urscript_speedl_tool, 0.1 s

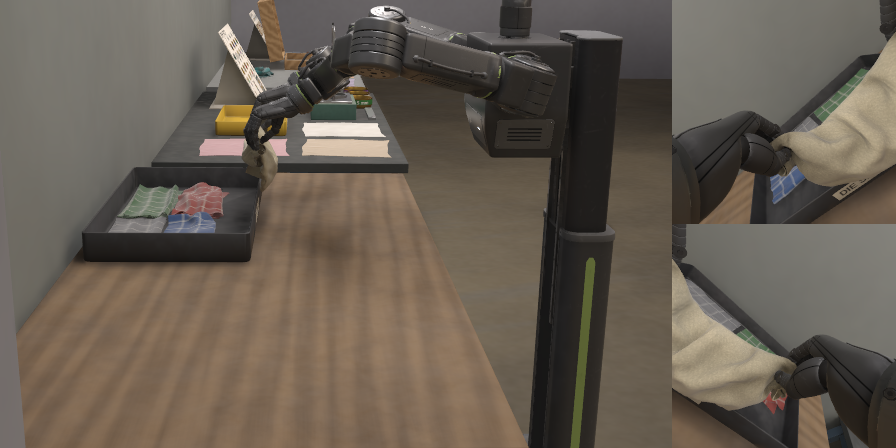R -161 384 2144, -27 96 0, -96 -27 -3, 0, tips 18 45 100, 18 55 107, 3 44 104, -10 44 102, -23 45 92. L -154 384 1952, -27 96 -1, 96 27 3, 0, tips 13 -45 99, 21 -53 106, 3 -50 105, -10 -45 102, -23 -46 92. Base. Camera 570, 0 27 96, 100 -1 0

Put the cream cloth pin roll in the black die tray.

speedl(in_tool([0.000, 0.000, 0.000, 0.00, 0.00, 0.00]), a=5) # right
rq_move(255) # right
set_thumb([0.000, 0.000, 0.000]) # right
set_index([0.000, 0.000, 0.000]) # right
set_middle([0.000, 0.000, 0.000]) # right
set_ring([0.000, 0.000, 0.000]) # right
set_little([0.000, 0.000, 0.000]) # right
speedl(in_tool([0.000, 0.000, 0.000, 0.00, 0.00, 0.00]), a=5) # left
rq_move(255) # left
set_thumb([0.000, 0.000, 0.000]) # left
set_index([0.000, 0.000, 0.000]) # left
set_middle([0.000, 0.000, 0.000]) # left
set_ring([0.000, 0.000, 0.000]) # left
set_little([0.000, 0.000, 0.000]) # left
set_base([0.176, -0.163, 0.00])
